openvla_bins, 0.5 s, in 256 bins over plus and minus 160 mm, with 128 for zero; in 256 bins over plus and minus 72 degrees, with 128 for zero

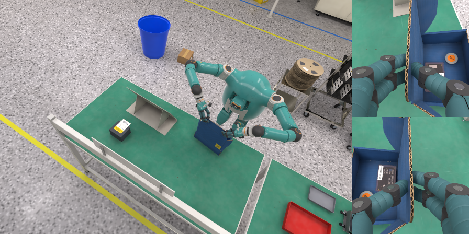R 224 25 1468, 35 90 25, -60 42 -68, 0, tips 0 -9 144, 12 6 146, -12 4 146. L 337 109 1423, -71 9 69, 60 -42 68, 0, tips 0 7 145, 12 -8 147, -12 -6 146. Base. Camera 1464, 10 -58 -81

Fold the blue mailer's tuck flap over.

137 123 145 90 100 143 0 128 127 129 128 126 127 128 128 128 139 123 145 91 100 143 0 128 128 128 128 130 127 128 128 128 128 128 128
